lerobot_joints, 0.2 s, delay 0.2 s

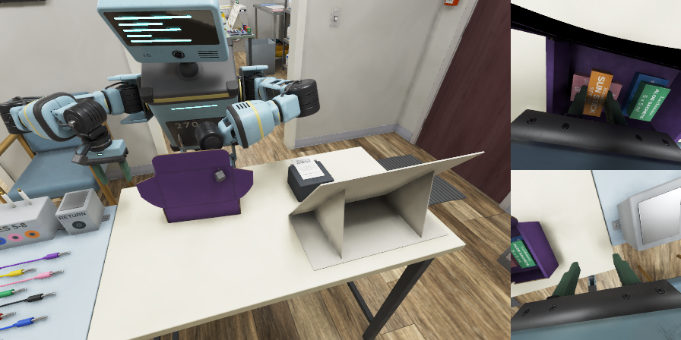R joints 135 53 -87 116 103 -98 64, 451 -240 124, 1 1 -100, 1 -100 -1, 60. L joints 137 22 -104 103 -77 79 -102, 477 58 43, 0 0 -100, -1 -100 0, 31. Torso joints 343. Base. Camera 1097 104 618, -77 10 -62, 15 99 -2
{"right_j1.pos": 135.4, "right_j2.pos": 53.5, "right_j3.pos": -87.3, "right_j4.pos": 116.3, "right_j5.pos": 103.5, "right_j6.pos": -98.0, "right_j7.pos": 63.7, "right_grip.pos": 55, "left_j1.pos": 136.9, "left_j2.pos": 21.8, "left_j3.pos": -103.9, "left_j4.pos": 102.7, "left_j5.pos": -77.5, "left_j6.pos": 79.1, "left_j7.pos": -102.4, "left_grip.pos": 28, "t1.pos": 343.1, "forward.pos": 0.0, "left.pos": 0.0, "turn_left.pos": 0.0}

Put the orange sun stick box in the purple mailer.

{"right_j1.pos": 135.4, "right_j2.pos": 53.5, "right_j3.pos": -87.3, "right_j4.pos": 116.3, "right_j5.pos": 103.5, "right_j6.pos": -98.0, "right_j7.pos": 63.7, "right_grip.pos": 55, "left_j1.pos": 136.4, "left_j2.pos": 21.7, "left_j3.pos": -104.1, "left_j4.pos": 102.8, "left_j5.pos": -77.9, "left_j6.pos": 78.8, "left_j7.pos": -102.3, "left_grip.pos": 35, "t1.pos": 343.2, "forward.pos": -0.1, "left.pos": 0.0, "turn_left.pos": 0.0}
